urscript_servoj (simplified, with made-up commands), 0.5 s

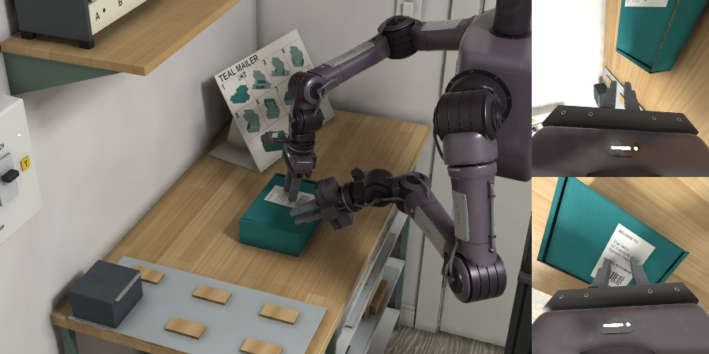R joints 75 15 -95 75 -68 -15 109, 528 -8 88, 14 10 -98, 62 -79 1, 35. L joints -17 19 -45 122 62 -33 -95, 440 149 138, 85 16 -50, -49 -9 -87, 13. Torso joints 848. Base. Camera -167 1568 1199, 37 -76 -53, -90 -43 -1
right: servoj([1.3133, 0.2635, -1.6647, 1.3107, -1.1814, -0.2651, 1.9029])
right: rq_move(173)
left: servoj([-0.3015, 0.3397, -0.7912, 2.1216, 1.0790, -0.5794, -1.6619])
left: rq_move(225)
set_torso([0.848])
set_base([0.000, 0.000, 0.0000])

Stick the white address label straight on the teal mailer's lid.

right: servoj([1.3333, 0.3064, -1.6682, 1.4349, -1.2091, -0.2802, 1.9855])
left: servoj([-0.3018, 0.3361, -0.7928, 2.1174, 1.0833, -0.5742, -1.6612])
set_base([0.000, 0.000, 0.0001])
